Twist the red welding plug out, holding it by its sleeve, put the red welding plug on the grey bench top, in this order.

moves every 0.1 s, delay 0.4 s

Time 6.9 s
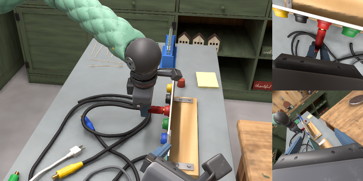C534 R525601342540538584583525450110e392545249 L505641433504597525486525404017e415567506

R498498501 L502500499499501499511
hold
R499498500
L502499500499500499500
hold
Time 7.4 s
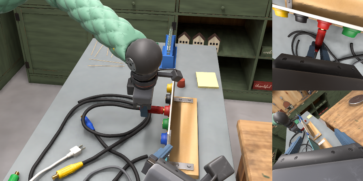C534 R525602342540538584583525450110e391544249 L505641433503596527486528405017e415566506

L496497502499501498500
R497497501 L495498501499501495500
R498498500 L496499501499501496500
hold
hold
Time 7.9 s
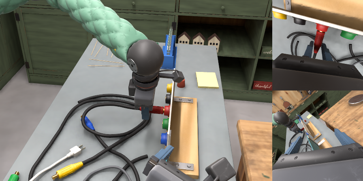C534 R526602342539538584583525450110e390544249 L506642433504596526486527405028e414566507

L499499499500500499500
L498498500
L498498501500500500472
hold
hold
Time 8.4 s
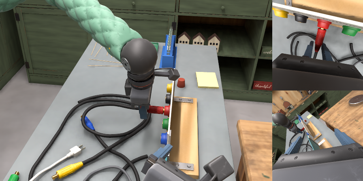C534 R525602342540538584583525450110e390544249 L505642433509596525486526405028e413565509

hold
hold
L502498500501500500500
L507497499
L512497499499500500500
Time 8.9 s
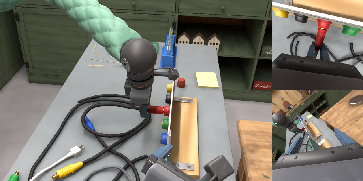C534 R525602342540538584583525450110e390544249 L505642434509596525486527405017e413565509

L516497498495500500500
R501500501 L517497497489500499500
L517498497482500499500
R502501499 L516498495478500499500
R501500500 L501500500500500500500
L501500500505500499500
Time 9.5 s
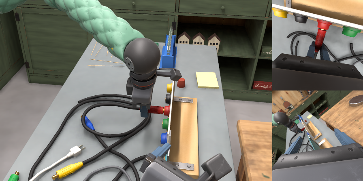C534 R524601342540538584583524450110e391545249 L505642433504597523485523404017e414569509

R498499499 L502500498
L502500500
R496496502 L502500500
hold
R499498501 L501500499
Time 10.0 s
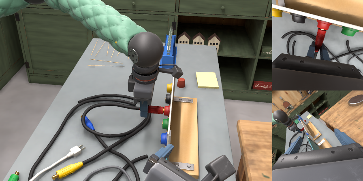C534 R526603342539538584583525450110e392545249 L505642433501599512485512402017e414572513

L499499500
hold
L498499500499500500512
hold
hold
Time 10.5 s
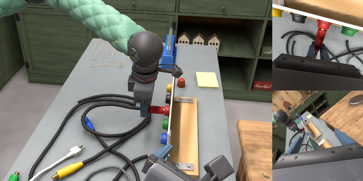C534 R525602342539538584583525450110e391545249 L505642433501599512485512402017e414572514

hold
R498498501 L498498500500500499500
L498497501505500496500
L498496502510500494500
L498496501512501495500
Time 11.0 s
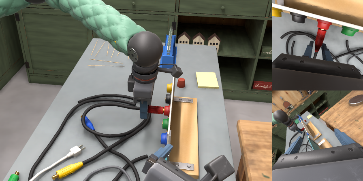C534 R525602342539538584583525450110e390544249 L505642433501599511485511402029e413572515

L498496501513501497500
L497496502514500498500
L497496502514500497500
L497496501512500498500
L497496501510499499500
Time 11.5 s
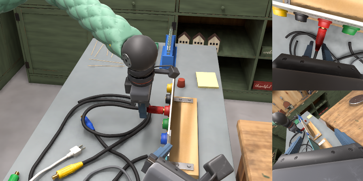C534 R525602342540538584583525450110e390544249 L505642433508596525486526405029e413564508

hold
L499498501501500499500
L499499501
hold
hold
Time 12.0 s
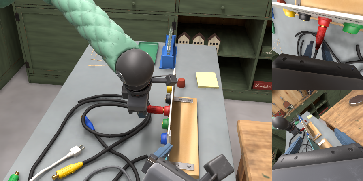C534 R525602342539538584583525450110e391544249 L504640434511588546487547413029e414558499

hold
L499499500500500500471
hold
hold
L498498500
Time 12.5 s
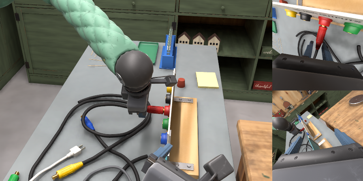C534 R525602342540538584583525450110e390544249 L504640434511588546488547413029e414558499

hold
hold
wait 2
L503498500501500500500
L510498498
L515499497498500500500
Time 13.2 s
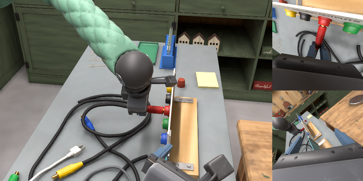C534 R525602342540538584583525450110e390544249 L504640434511588546487547413016e414558499

L517499497492501500500
L515500497486501500500
L515500496482501499500
L516500496480501499500
L516500495478501499500
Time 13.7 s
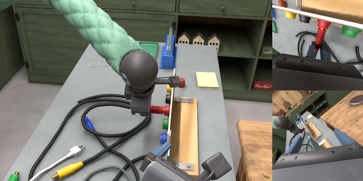C534 R525601342540538584583525450110e391545249 L505640434507590543487544411018e415561498

L501500500502500499500
hold
L502500498
R495495502 L502500499
hold
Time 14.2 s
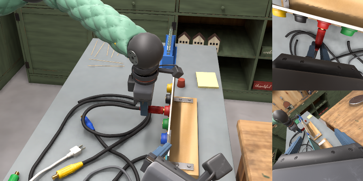C534 R525602342540538583583525449110e392545249 L505640433502597524485524404018e415568506

R497497500 L501499499499501499500
L500499499
L499499500
L498498500
L497498501
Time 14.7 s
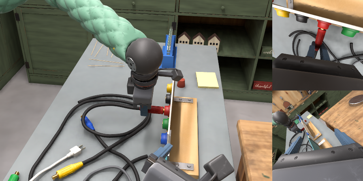C534 R525602342540538584583525450110e391545249 L505640433503596529486529405017e415566505

R495497502500500500460 L497497501500500500512
R484495506502501502460 L497497501500500500500
R473494511504503504460 L497497500498500499500
R465493516505504505460 L497497500492501497500
R462493519505504506469 L497498500486501497500
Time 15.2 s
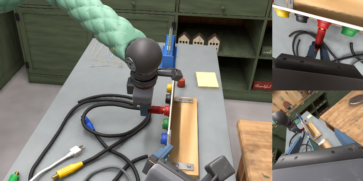C534 R525602342539538584583525450107e390544249 L505640433503596529486529405017e414565506

R461494523506505508500e482495501 L497499500483501499500
R463495525507505509500e485496501 L496499499482501502500
R466496527507505508500e489500499 L497499499481500503500
R469496528507505508500e494503498 L499499498482500502500
R475497526507504507500e500504498 L499498498485500502500
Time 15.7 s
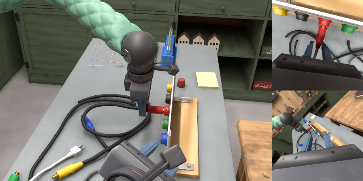C534 R507599351542535584575538446036e377542249 L504640433507599511485512402029e412570517

R482498520505503506500e505505498 L498498499489500502500
R491498510e507504498 L499499499494500501500
R496498503e508502499
R498498501501500500500e508501499
Re508501499
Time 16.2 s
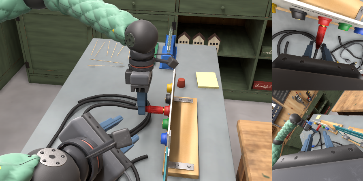C534 R493599365545531584564555446036e370542248 L504640432502598482485483403029e409582528

L498498501
hold
hold
R498498500
R497497500
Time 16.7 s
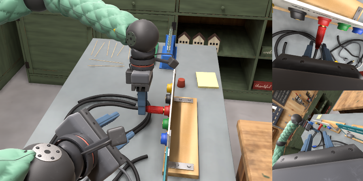C534 R493598366545530584563556446036e370542248 L504640432502598480485481403029e409583529

hold
hold
hold
R499498501
R499499502499500500500
R500502504499501501500
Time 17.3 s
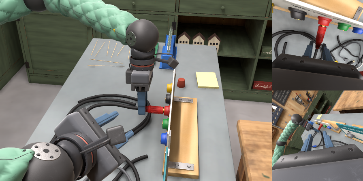C534 R492598366545530584563556446036e370542248 L504640432502598480485481403029e409583529

R502504507499501502500e518501500
R503507509499501504500e523501500
R505509512499502505500e526499502
R505511514498502505500e529498504
R505514517498503505500
R506514519498504506500
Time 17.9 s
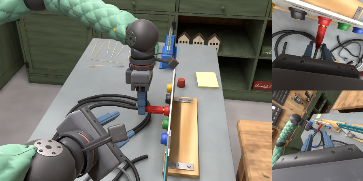C534 R493600368545532583561557445036e374541249 L504640432502598480485481403029e409583529

R507516521499504506500e539499507
R507518523500504506500e542506505
R507518522500505507500e543506507
R507518524501505507500
R506518526502506506500
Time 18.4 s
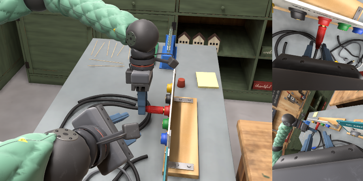C534 R497608377546540580551561440036e389539252 L504640432502598480485481403029e409583529

R505518526503506506500
R504517526504506506500e545512510
R504516525505507506500e543514511
R503514524507507505500e542517510
R502513524508507505500e541520509
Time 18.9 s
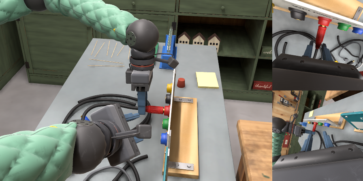C534 R502619391548544576537568437036e410542256 L504640432502598480485481403029e409583529

R502511523508507505500e539522509
R501510521509506505500e536524508
R500508520510506505500e533525507
R499506518511506505500e530526506
R499505516511506505500e527526505
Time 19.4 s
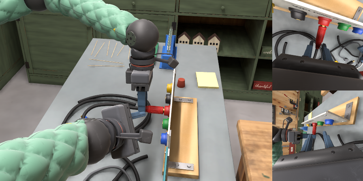C534 R505628405553541575521579442036e430549262 L504640432502598480485481403029e409583529

R499503513511505504500e524525504
R499502511510505503500e521524503
R499501509509504503500e518522503
R499501508508503503500e516522502
R499499506507503503500e513519502
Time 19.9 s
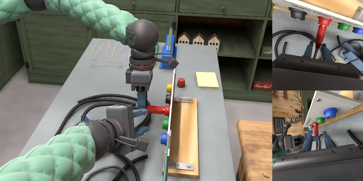C534 R505633415557532576506590457036e443560265 L504640432502598480485481403029e409583529

R498500504506503502500e511518501
R498499503505502501500e509515501
R498498502503501501500
hold
R499498501501500500500
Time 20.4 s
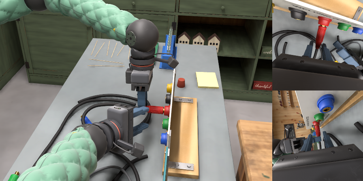C534 R506634419561523576498596472036e449567266 L504640432502598480485481403029e409583529

hold
hold
hold
R503500505499500500497
R508502511498500500500
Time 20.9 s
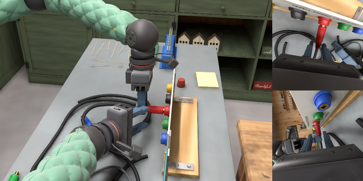C534 R506634420562521576496597476036e450570266 L504640432502598480485481403029e409583529

R512503515
R513503517499500500500e522508517
R514503518
R513503518
R509502512
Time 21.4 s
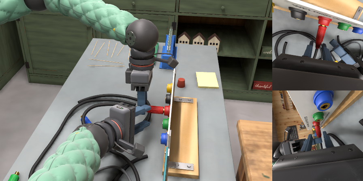C534 R508636423562522575496597475033e455572269 L504640432502598480485481403029e409583529

R505500508
hold
R499498501
hold
hold
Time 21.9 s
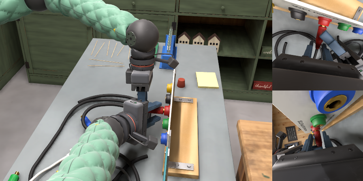C534 R516638432562523575496597474033e464572278 L504640432502598480485481403029e409583529

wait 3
R498498498
hold
hold
R499498500
hold
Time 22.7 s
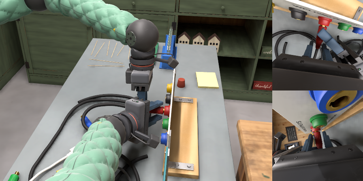C534 R516638432562523575496597474033e464572278 L504640432502598480485481403029e409583529

R499498500500500500467 L498498501500500500471
hold
L499498500
hold
hold
hold
